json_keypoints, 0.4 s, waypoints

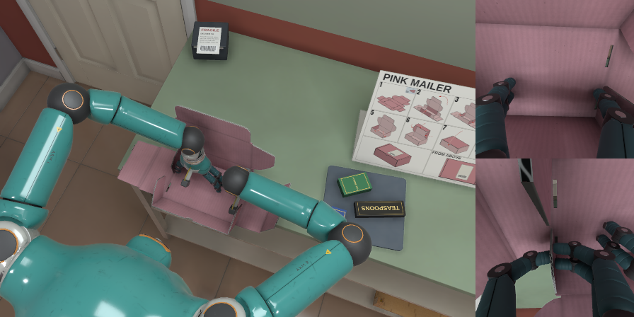R 470 -134 36, 32 -1 -95, 0 100 -1, 0, tips 0 -10 129, 12 4 132, -12 6 129. L 457 19 22, -1 1 -100, 3 100 1, 124, tips 0 71 146, 12 -69 148, -12 -73 146. Base. Camera 10 -302 1232, 41 17 -90, 35 -94 -2
{"right": {"points": [430.9, -132.9, 150.1, 469.5, -143.6, 36.6, 469.5, -123.6, 36.4], "thumb": [0.0, -10.2, 128.7], "index": [11.5, 4.4, 131.5], "middle": [-11.5, 5.5, 128.9]}, "left": {"points": [457.9, 18.4, 141.8, 459.6, 91.3, 22.2, 454.8, -53.1, 21.4], "thumb": [0.0, 70.7, 146.2], "index": [11.5, -68.7, 148.1], "middle": [-11.5, -73.1, 146.1]}, "base": [0.0, 0.0, 0.000]}

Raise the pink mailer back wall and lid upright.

{"right": {"points": [431.0, -134.7, 146.4, 467.9, -146.5, 32.4, 468.1, -126.5, 32.1], "thumb": [0.0, -0.6, 123.3], "index": [11.5, -5.6, 123.0], "middle": [-11.5, -1.7, 127.5]}, "left": {"points": [451.9, 27.5, 221.4, 445.4, 78.9, 99.6, 447.5, -33.0, 103.7], "thumb": [0.0, 55.8, 145.5], "index": [11.5, -51.4, 146.6], "middle": [-11.5, -51.2, 146.5]}, "base": [0.1, -0.1, 0.000]}
